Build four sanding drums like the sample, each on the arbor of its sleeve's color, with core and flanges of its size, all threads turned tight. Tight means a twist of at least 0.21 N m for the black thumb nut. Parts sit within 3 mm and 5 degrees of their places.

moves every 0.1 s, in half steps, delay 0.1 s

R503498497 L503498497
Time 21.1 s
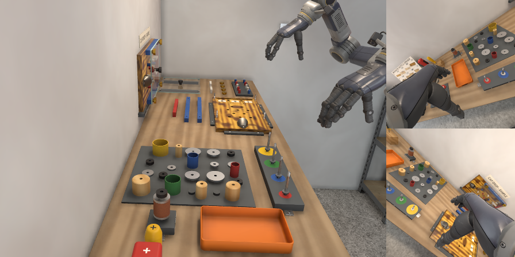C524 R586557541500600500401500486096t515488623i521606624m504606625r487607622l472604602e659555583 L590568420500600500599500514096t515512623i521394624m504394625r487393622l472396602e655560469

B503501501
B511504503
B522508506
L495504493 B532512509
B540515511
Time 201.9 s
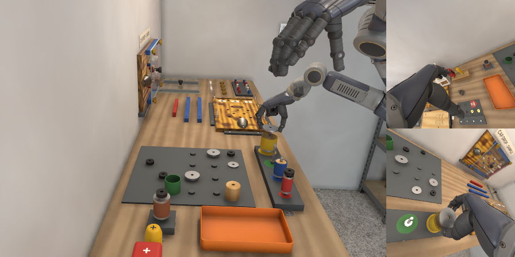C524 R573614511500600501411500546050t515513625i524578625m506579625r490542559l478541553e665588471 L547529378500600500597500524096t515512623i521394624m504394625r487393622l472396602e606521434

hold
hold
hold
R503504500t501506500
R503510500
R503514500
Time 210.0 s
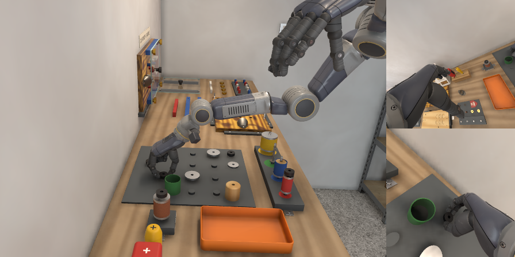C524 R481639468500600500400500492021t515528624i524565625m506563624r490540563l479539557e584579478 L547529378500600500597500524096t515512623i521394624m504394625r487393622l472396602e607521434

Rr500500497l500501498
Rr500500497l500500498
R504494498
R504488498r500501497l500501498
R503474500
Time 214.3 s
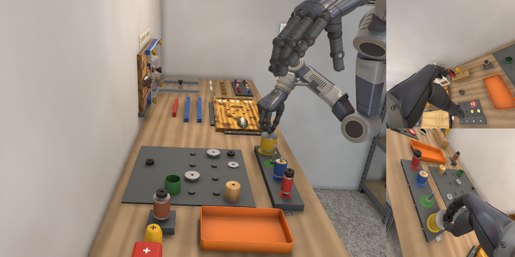C524 R573615511500600500420500440020t515528624i524564625m507563625r490542556l478542551e635596477 L547529378500600500597500524096t515512623i521394624m504394625r487393622l472396602e606521434

R504506498
R501504498500508500500
R503502500500542500500
R504502498502580501500
R504500498502600501500e592474438
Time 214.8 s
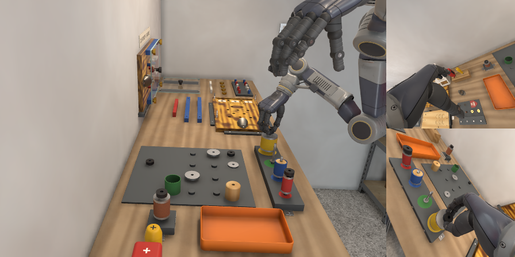C524 R573617511500600500409500459020t515528624i524564625m507563625r490542556l478542551e639596474 L547528378500600500597500524096t515512623i521394624m504394625r487393622l472396602e606521434

R504500498500596500500
R503500500499560502500
R503500500500522503500
hold
hold
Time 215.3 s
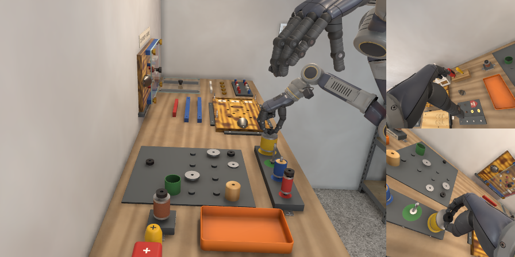C524 R573617511499600500401499513020t514528624i524564625m507563625r490542556l478542551e655591464 L547529378500600500597500524096t515512623i521394624m504394625r487393622l472396602e606521434

R498502499t502510498i500495499m499495498
R493502499t501503499i500498499m500498499
R490502500t500499500i500501500m500501500
R490502500500500500500t500499499i500504500m501504500
R492502501t500500499i500505501m500505501
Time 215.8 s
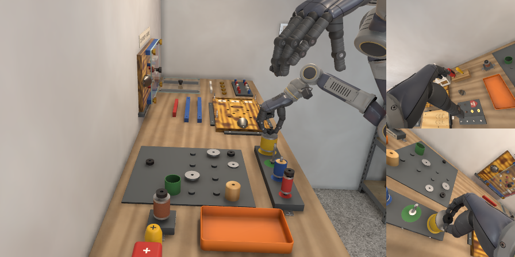C524 R572617511500600500401500513025t514523625i524563625m507562625r490542556l478542551e654591464 L548528378500600500597500524096t515512623i521394624m504394625r487393622l472396602e606521434

R493500499t501500499i500505500m500505500
Rt501497500i500508500m500509500r500500503l501498504
Rt502499500m500508500r500499504l500499503
Rr500498507l501498506
R500500500t503501500i500502500r500500504
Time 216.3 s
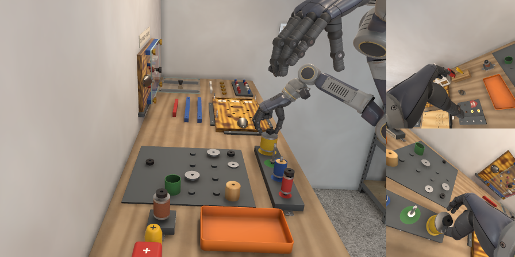C524 R571617511500600500401500513041t514517624i524573625m507574625r490542559l478540554e653591465 L547529378500600500597500524096t515512623i521394624m504394625r487393622l472396602e606521434

R500500497r500500503l500500503
R490498484t503502500r500500502l500500502
R476498473t502503500r500500502
R464498481t502505500r500500502
R460498498t501507500l501500501
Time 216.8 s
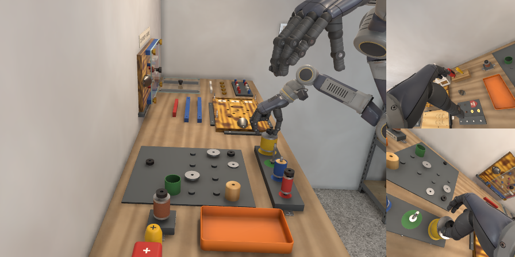C524 R567617507500600500401500513046t516514625i524574625m507574625r490541564l478539558e654592466 L548528378500600500597500524096t515512623i521394624m504394625r487393622l472396602e606521434

R468498520t499508500r500499501
R481500536t498507499
R503500541t496504499
R525500536t495500500
R539500519t496498500
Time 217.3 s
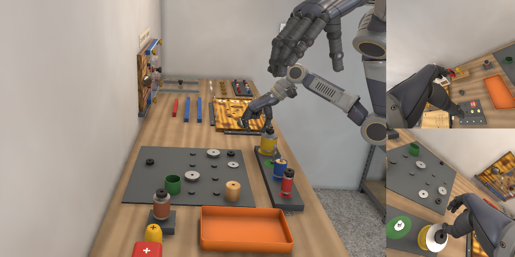C524 R562617514500600500401500513035t517524624i524574625m507575625r490540566l479539559e646594471 L547529378500600500597500524096t515512623i521394624m504394625r487393622l472396602e606521434

R545500498t497495501
R537500476t499493501
R523500462t501492501
R501498457t504493501
R482500459t507497500
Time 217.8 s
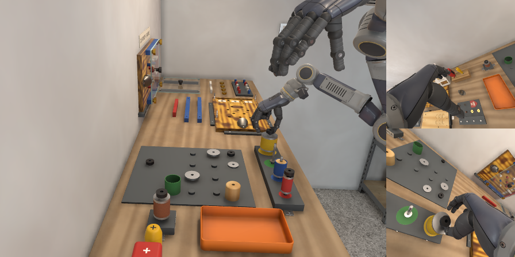C524 R570617512500600500401500513042t508517624i524574625m507575625r490540566l479539559e652592466 L548528378500600500597500524096t515512623i521394624m504394625r487393622l472396602e606521434

R466500475t509501500
R457498496t508506500
R465498518t504509500
R479498535t500511500
R503498541t496509499
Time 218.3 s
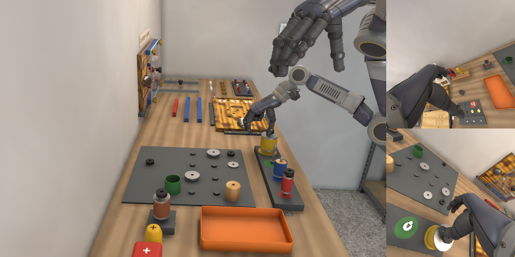C524 R562618509500600500401500513044t522515625i524574625m507575625r490540566l479539559e649593470 L547529378500600500597500524096t515512623i521394624m504394625r487393622l472396602e606521434

R524498537t493505499
R538500523t491499500
R546502501t492494501
R539502478t495491501
R526500462t499489501
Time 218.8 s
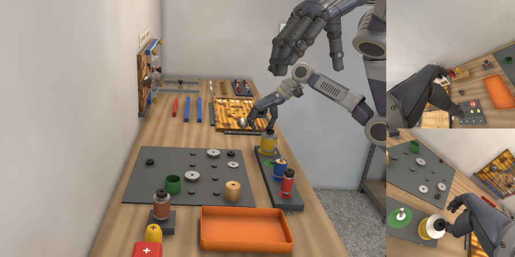C524 R568617515500600500401500513033t512526623i524574625m507575625r490540566l479539559e648593468 L547528379500600500597500524096t515512623i521394624m504394625r487393622l472396602e606521434

R503500456t503490501
R482500459t507494501
R465498477t508499501
R457498496t507505501
R465498518t504509500
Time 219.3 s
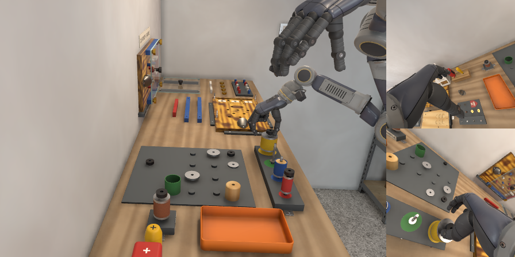C524 R565618508500600500401500513051t515508624i524574625m507575625r490540566l479539559e653592467 L548528378500600500597500524096t515512623i521394624m504394625r487393622l472396602e606521434

R479498535t500512500
R501498542t496510500
R522500539t492506500
R538502523t491500500
R547502502t492495500
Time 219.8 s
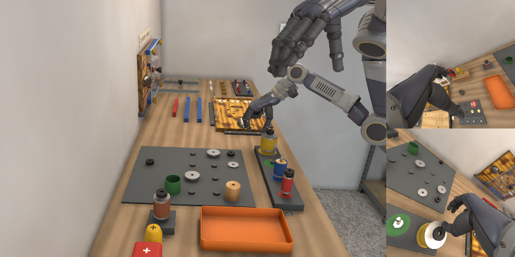C524 R563617515500600500401500513032t518527624i524574625m507575625r490540566l479539559e646594471 L547529378500600500597500524096t515512623i521394624m504394625r487393622l472396602e606521434

R541502479t495491500
R524500461t499489501e533486473
R501498454t503491501
R482500459t507494501
R465500477t509500501
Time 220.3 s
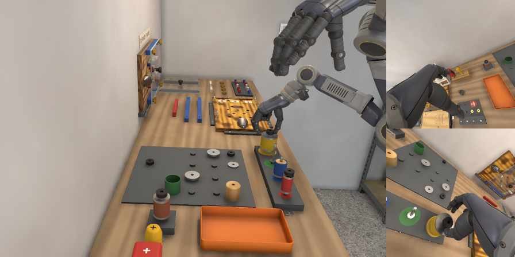C524 R569618509500600500401500513046t508513624i524574625m507575625r490540566l479539559e653591465 L548528378500600500597500524096t515512623i521394624m504394625r487393622l472396602e606521434

R458498497t508505500
R465498518t504509500
R479498535t500511499
R501498542t496510499
R522500539t492506500
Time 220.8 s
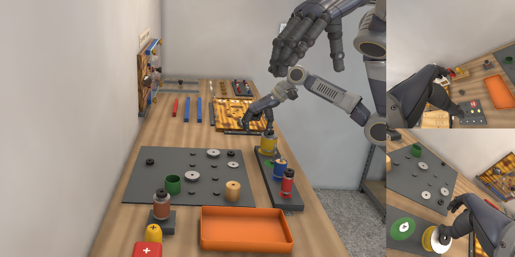C524 R561618511500600500401500513040t523520624i524574625m507575625r490540566l479539559e647594470 L547529378500600500597500524096t515512623i521394624m504394625r487393622l472396602e606521434

R538502523t491500500
R547502502t492494501
R541500479t495491501
R526500465t499489501
R511500470t502491501
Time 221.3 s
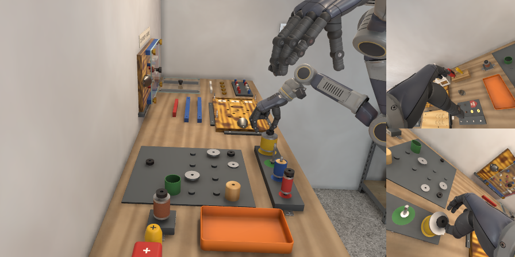C524 R569618514500600500401500513037t509523623i524574625m507575625r490540566l479539559e650593466 L548528379500600500597500524096t515512623i521394624m504394625r487393622l472396602e606521434

Rt506494501
R501498496t506498501
Rt505500501
R500498497
R491500485t503502500
